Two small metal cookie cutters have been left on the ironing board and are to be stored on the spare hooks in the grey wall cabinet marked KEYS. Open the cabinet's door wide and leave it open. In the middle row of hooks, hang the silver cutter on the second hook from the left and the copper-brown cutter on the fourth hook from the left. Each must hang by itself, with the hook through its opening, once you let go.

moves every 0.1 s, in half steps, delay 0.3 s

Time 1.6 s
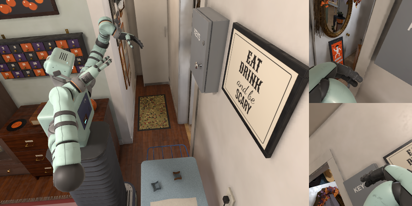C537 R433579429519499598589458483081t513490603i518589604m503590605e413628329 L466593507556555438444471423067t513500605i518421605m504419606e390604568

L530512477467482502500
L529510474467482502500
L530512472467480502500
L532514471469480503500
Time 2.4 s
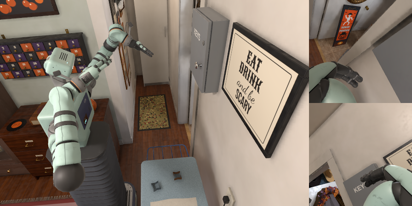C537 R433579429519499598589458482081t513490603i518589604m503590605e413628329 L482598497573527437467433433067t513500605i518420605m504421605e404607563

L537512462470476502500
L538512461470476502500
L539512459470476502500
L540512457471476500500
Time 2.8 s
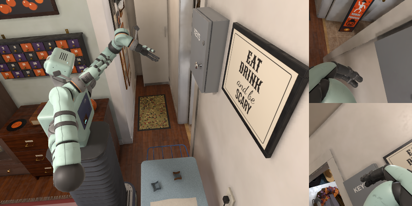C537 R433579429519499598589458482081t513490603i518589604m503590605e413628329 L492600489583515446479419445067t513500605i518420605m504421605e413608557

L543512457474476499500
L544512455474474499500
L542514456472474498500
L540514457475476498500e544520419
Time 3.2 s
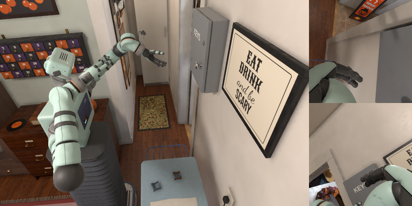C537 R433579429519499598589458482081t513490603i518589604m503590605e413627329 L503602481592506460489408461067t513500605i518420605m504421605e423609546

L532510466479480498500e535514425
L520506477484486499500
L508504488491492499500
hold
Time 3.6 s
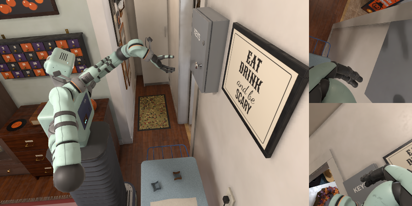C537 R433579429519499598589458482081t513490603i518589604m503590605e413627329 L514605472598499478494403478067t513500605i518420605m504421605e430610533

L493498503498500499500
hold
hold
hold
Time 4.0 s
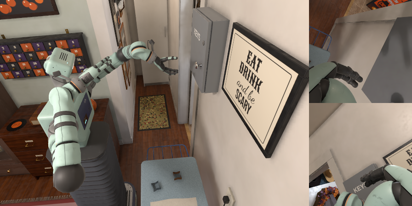C537 R433579429519499598589458482081t513490603i518589604m503590605e413627329 L517606469599498484495402483067t513500605i518420605m504421605e432610528

hold
L492500502
hold
L492500502
hold
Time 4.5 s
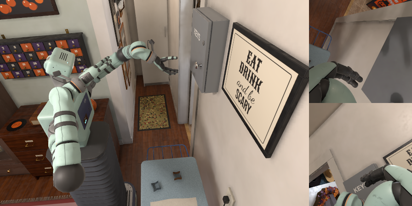C537 R433579429519499598589458482081t513490603i518589604m503590605e413627329 L517606469599498484495402483067t513500605i518420605m504421605e432610528

hold
L515500496493500500500t500498500i500503500m500503500e519520460
L541502489485500497500t500496501m500501500e527528446
L562504479479500496500t500484501i500510501m500505500e534538424
L570504467477502494500t500497500i500503500
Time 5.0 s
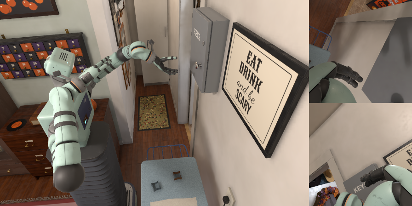C537 R433579429519499598589458482081t513490603i518589604m503590605e413627329 L517606469599498484495401484067t513500605i518420605m504421605e432610528

L558504464486506496500t500496499i500503500m500505500
L540502469493506496500t500503499i500501499m500505500
L515498469498508496500t500500499i500503500m500505500
L506498487501506498500t500498500i500504500
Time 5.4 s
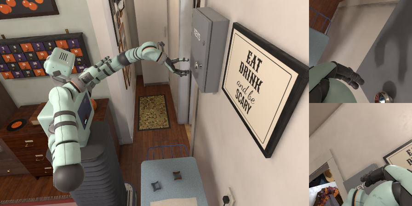C537 R433579429519499598589458482081t513490603i518589604m503590605e413627329 L532606464599493484493400498053t513492605i518427606m504425605e436613519

L504508522499496502500t500489499i500507500m500503499
L468504465505512496500t500498500i500502500m500501500
L448496412512530489500t500490499i503506500m500505499
L458502415t501481496i501513498m500510499
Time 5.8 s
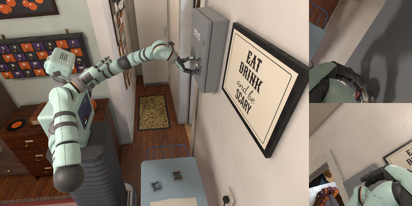C537 R433579429519499598589458482081t513490603i518589604m503590605e413627329 L544606467599495490495400502048t513491605i517431605m504431605e437614507

Lt502469490i500521495m500514497
Lt500504501i500498501m500501501
Lm500502501
L456502468m500502501
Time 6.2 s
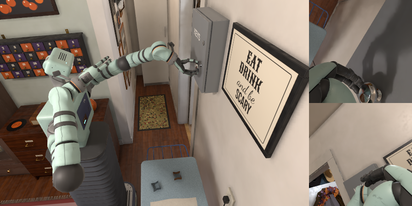C537 R434579429519499598589458483081t513490603i518589604m503590605e414628330 L543606462599494485494400500028t512480603i517441604m504438604e437614504

Lm500504500
Lm500504501
Lt500494499i500504499m500501500
Lt501480495i500513497m500504498
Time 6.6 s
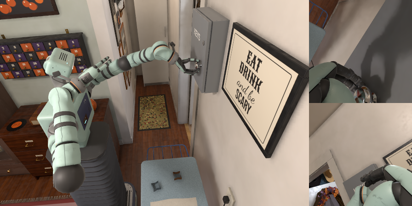C537 R433579429519499598589458482081t513490603i518589604m503590605e413627330 L544606464599494487494400501031t512484605i518437606m504443605e437614505

Lt503468489i499521494m500508496
Lt503465486i499520493m500510496
Lt502469487i500515495
L457504457t502469486i500515494m500508497
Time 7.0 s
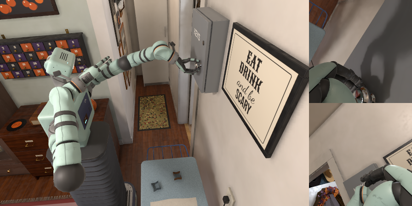C537 R433579429519499598589458483081t513490603i518589604m503590605e413627329 L544606464599494487494400501022t514480604i518445604m504446604e437614505

hold
hold
hold
L457506457
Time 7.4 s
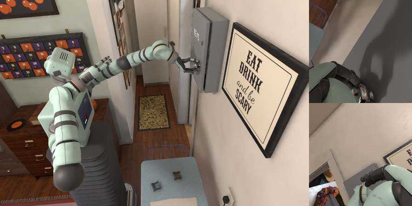C537 R433579430519499598589458483081t513490603i518589604m503590605e413627329 L543605464599493486493400501013t514475603i518449603m503451603e437613504

L455506456
Lt502471487i499514495m501505498
L456506454
Lt502472488i499513496
Lt502473489
Li498512496m500505498
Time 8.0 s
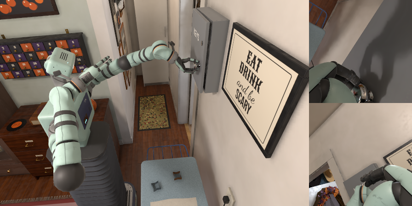C537 R433579429519499598589458483081t513490603i518589604m503590605e413627329 L543605464599493486493400501013t514475603i519449603m504451603e437613505

Lt501474490m500504498
L458510455t501475490i499511496e499510451
L458514455506514499500e496502452
L459518456506514502500e494502448
L462524460e498500448
L462528463505510503500t501473489e498506448
L463530466e503512445
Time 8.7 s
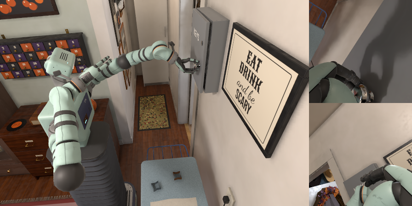C537 R433579430519499598589458483081t513490603i518589604m503590605e413628329 L543606464599493486493400500014t515476604i518449603m504451603e436611505

L465534470506508506500e504518443
L466536472e505522441
L466538475504508508500e509528443
L459540478504508512500
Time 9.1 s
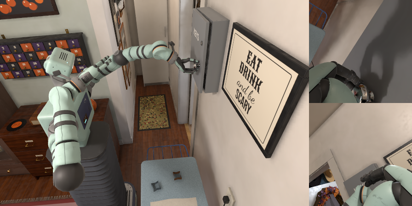C537 R433579430519499598589458483081t513490603i518589604m503590605e413627329 L543606464599493485493400500014t515477604i518449603m504451603e432605504

L451546472505512518500
L440564453511522517500
L433560456509526508500
L441528487501518498500i499508497
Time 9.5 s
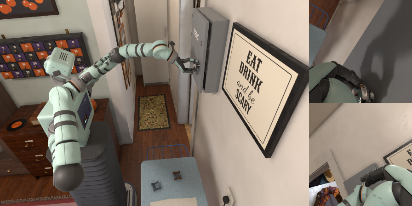C537 R433579430519499598589458483081t513490603i518589604m503590605e413628329 L542606464599496485496400500013t515477604i518450603m504452603e429600501

L455504513496512492500t497468488
R502500489 L452500518496514492500t499469488i499508497
L438502521499520494500t501475490i499512495m500501500
L421504532499528494500t501474490i499513495
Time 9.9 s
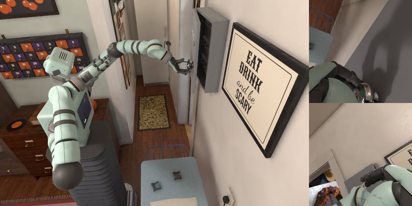C537 R432579431519499598589457483081t513490603i518589604m503590605e413628329 L534607464597497474497400500013t518480604i518453602m504454601e425595511

R487496508 L410502541499532494500t500473489
L406502551498532496500t501473489
L409502557498534496500t501475490i501510497
R496498502 L416504564499536497500t501476491m500499500
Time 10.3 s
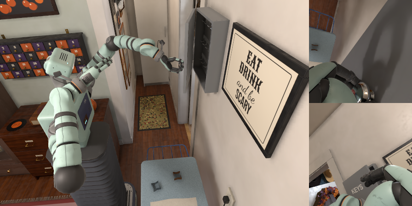C537 R434579428519499598589458483081t513490603i518589604m503590605e414628329 L523606467592493460493400503011t516476603i517450602m504455601e417591530

L422504571499536497500t501478492i500510497
L428504579498538499500
L435504587500538500500t500479492i500509497
L441504593500536500500m500499501
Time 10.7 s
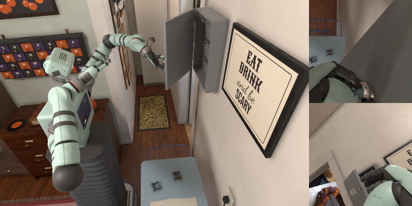C537 R432579429519499598589458483081t513490603i518589604m503590605e413628329 L503605478579491439493400506011t516476603i517449603m504455601e407597553

L449504595498538499500i500511496
L459504602498538499500t501477491i500512496m500501500
L466504602498538499500
L475504599497536498500t502476491i500513496
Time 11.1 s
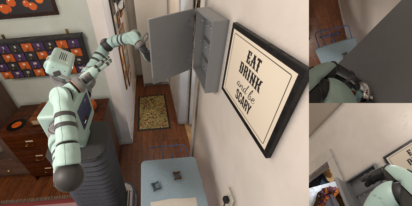C537 R433579429519499598589458483081t513490603i518589604m503590605e413628329 L489606496559492420495400507011t516476603i517450603m504454602e396609569

L483504590497532498500i499511496e555506479
L490506580498528499500t501477491i499510496m500499500
L495506566498524499500
L494506549497518501500i500511496m500498501
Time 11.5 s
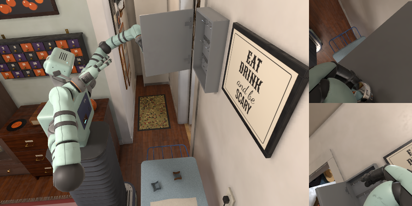C537 R433579429519499598589458483081t513490603i518589604m503590605e413628329 L482605517535491407497400509011t516476603i518450603m504455601e391615574

L493506536497512501500
L493506522498508499500t502475490i500513495m500499501
L491508511498504499500
hold
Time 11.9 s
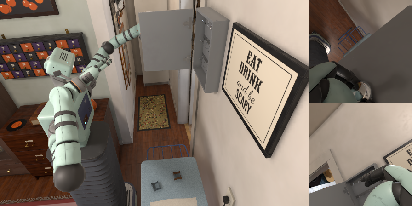C537 R433579429519499598589458482081t513490603i518589604m503590605e413628329 L481606532517491402499400509011t516476604i517450602m504455601e397614571

hold
hold
L486504496500500500500
hold
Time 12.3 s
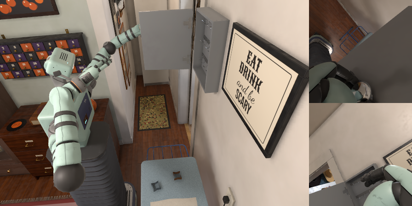C537 R433579429519499598589458482081t513490603i518589604m503590605e413627329 L481606535512491401499400509011t516476604i516450602m504455601e399614570

L488506497
hold
L484504494500500500500t503476490i501514495
hold
Li500512496
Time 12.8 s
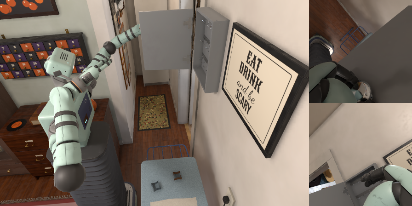C537 R433579429519499598589458483081t513490603i518589604m503590605e413627329 L481605535512492401499400508011t516475603i516449602m504455601e399614570

hold
hold
Lt501481493i499510497
Lt501493498i500504499
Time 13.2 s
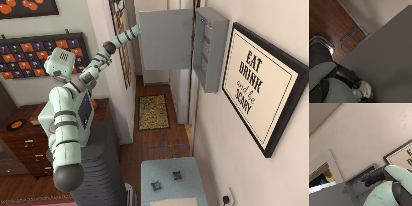C537 R433579429519499598589458482081t513490603i518589604m503590605e413627329 L481605534512492401499400508010t518475603i518449603m504455601e399614570

Lt500501500i501500500m500499500
Li500499500
Lt500501500i500498500m500497500
Lt500501499i500498500m500497500
Lt500505500i500494501m500493501
Lt497512500i500485502m500484503
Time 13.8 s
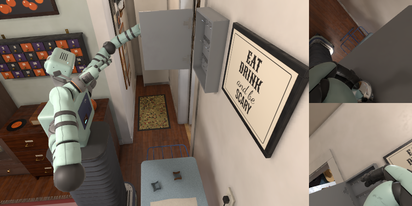C537 R433579429519499598589458483081t513490603i518589604m503590605e413627329 L481605535512492401499400508013t518477604i518448603m504455601e399614570

Lt496513501i500477502m500482504
Lt496510501i500485502m500484503
Li500496500
Lt498502500i500503500
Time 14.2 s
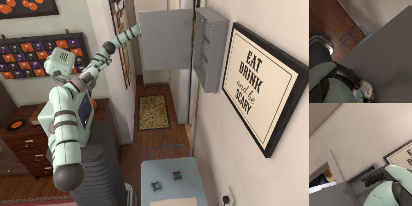C537 R433579430519499598589458483081t513490603i518589604m503590605e413628329 L481605535512492401499400508026t517482603i518441604m504446602e399614570

Lm500498500
hold
L491504496t500501500i500499500m500497500
L487506516497500501500t500503500i500498500m500497500
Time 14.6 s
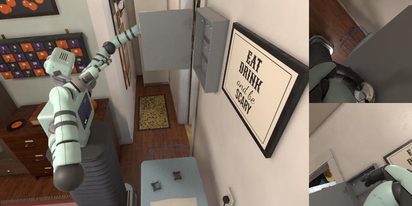C537 R433579430519499598589458483081t513490603i518589604m503590605e413628329 L481605535512492401499400508050t513492604i518428605m504431605e399614570

L481512536496500502500t500502500i500499500
L467522546496496507500t500504500i500496500m500496500
L452534543496490514500i500497500
L441550528496486521500
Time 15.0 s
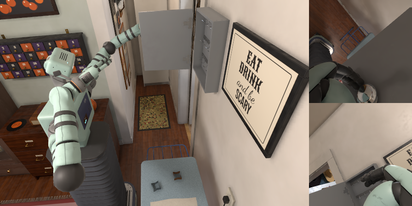C537 R433579429519499598589458483081t513490603i518589604m503590605e413628329 L480605538512491401499400509053t513494604i518428605m504428605e399614570

L433562511494484527500
L435564497493484532500
L442564490493482532500
L452564482493482532500
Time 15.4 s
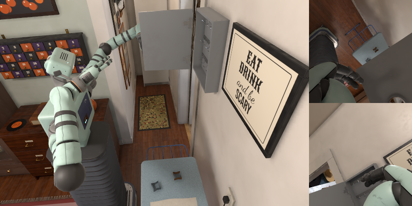C537 R433579430519499598589458483081t513490603i518589604m503590605e413628329 L472614547522489403510401514059t513496604i518425605m504425605e390618575

L458562477493484532500t500501500i500499500m500499500
L465560470493484532500
L471560464493484532500t500501500i500499500
R492498497 L476558457493484532500t500503500i500497500m500497500
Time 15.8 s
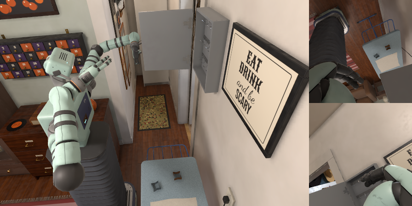C537 R433579430519499598589458483081t513490603i518589604m503590605e413628329 L461627545538490408531408522059t513497604i518425605m504425605e373622580

L480558451492482531500t500502500i500498500m500499500
L484556444492482531500t500503500i500497500m500497500
L490556438492482531500
L498554431492482531500
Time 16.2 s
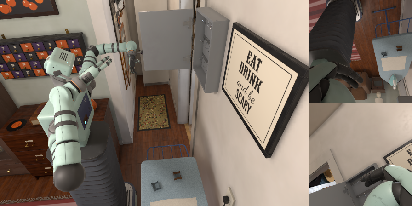C537 R433579430519499598589458483081t513490603i518589604m503590605e413628329 L456641537551496414548419533064t513499604i518422605m504422605e365623581

L500554428492482531500
L503554423493480529500
L507554418493480529500
L509552415493480529500e604508495
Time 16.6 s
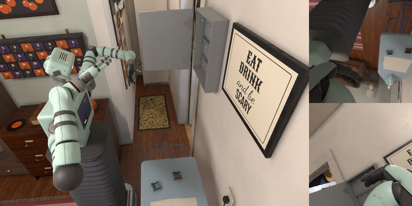C537 R433579430519499598589458483081t513490603i518589604m503590605e413628329 L456653523563503422560435546068t513501604i518420605m504420605e364624581

L510552413491478528500e614508487
L512550410492478526500
L513550408494478527500
L513550405494478527500
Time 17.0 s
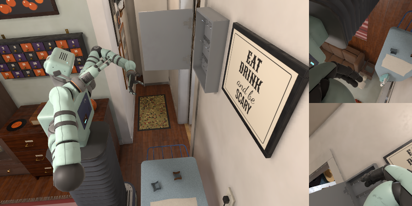C537 R433579430519499598589458483081t513490603i518589604m503590605e413628329 L459665505573514433564452560068t513501604i518420605m504420605e373625581

L513548405492476526500
L513548405492476526500
L513548405494476527500
L510546406495474526500
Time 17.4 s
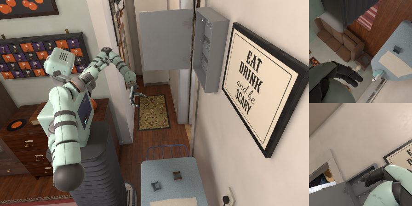C537 R433579429519499598589458482081t513490603i518589604m503590605e413628329 L463676486579526445561470573068t513501604i518420605m504420605e391626578

L508544409495474526500
L507544411493476524500
L507544411493476524500
L504544414495474526500
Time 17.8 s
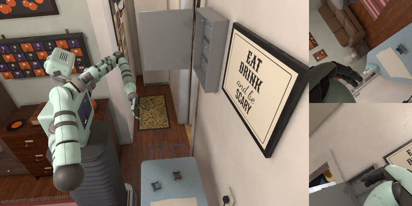C537 R433579429519499598589458482081t513490603i518589604m503590605e413628329 L467687466582541459550485585068t513501604i518420605m504420605e413632568

L502542417495474526500
L500540421495474526500
L500540423495476526500
L499540425495476526500
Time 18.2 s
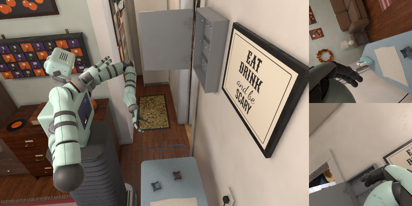C537 R433579429519499598589458482081t513490603i518589604m503590605e413627329 L469697449579555472535497594068t513501604i518420605m504420605e430641552

L497540428495476526500
L497538433495476526500
L495538435497476527500
L493538438496476528500
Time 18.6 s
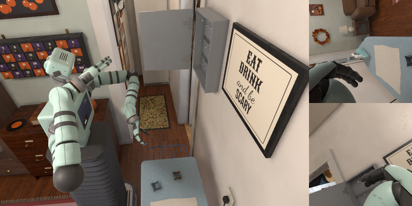C537 R433579429519499598589458482081t513490603i518589604m503590605e413627329 L470706433570569484516506599068t513501604i518420605m504420605e439651534

L494536441494476527500
L492536444494476527500
L489536447494478527500
L490534450494478527500
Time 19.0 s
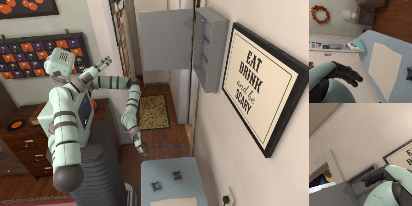C537 R433579429519499598589458482081t513490603i518589604m503590605e413627329 L470714419556583494496511599068t513501604i518420605m504420605e442658518

L491532456495480526500
L491526467497484519500
L490518479497490512500
L491512492498494506500
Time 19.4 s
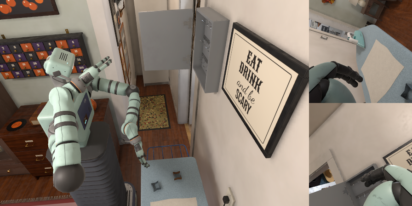C537 R433579429519499598589458482081t513490603i518589604m503590605e413627329 L469722408538592498476512596068t513501604i518420605m504420605e441664504

L490506501
hold
hold
L492504504
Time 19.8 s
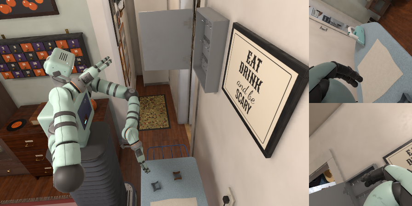C537 R433579429519499598589458482081t513490603i518589604m503590605e413627330 L468725403531595499468512594068t513501604i518420605m504420605e440667498

R493504503e517530504 L493510503e498514496
R493518503e510540499 L493524503e496542499
R493534503e510554499 L492540504e494566501
R493546503e513564502 L492552504e493576500
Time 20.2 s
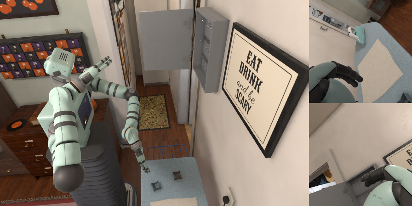C537 R433579429519499598589458482081t513490603i518589604m503590605e413627329 L469725403531595498468512594068t513501604i518420605m504420605e440667497

R493552503e514568500 L493558503e489578498
R493544503500500500500e516562501 L493550503e493566496
R493538503e519558503 L493542503e498554496
R492534502e523556506 L493538503e501550496
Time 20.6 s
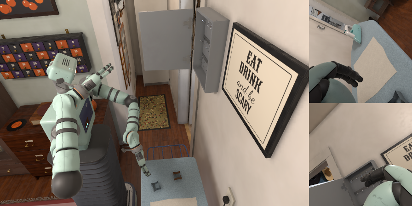C537 R433589429519499598589458482081t513490603i518589604m503590605e410633328 L468735403531595499468512594068t513501604i518420605m504420605e438681498

R491534503e523556506 L492538504e499552497
R491534503e523556506 L493538503e499554497
R491528503e523552506 L493534503e501552496
R492516502e523544506 L493520503e502544497
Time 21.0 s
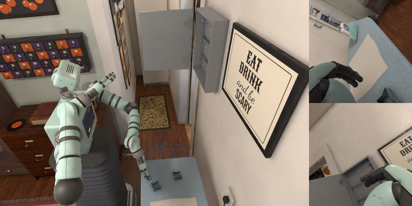C537 R434598429519499598589458482081t513490603i518589604m503590605e409642327 L469744403531595499468512594068t513501604i518420605m504420605e437696499

R492502502e523530506 Le501522496
hold
hold
hold
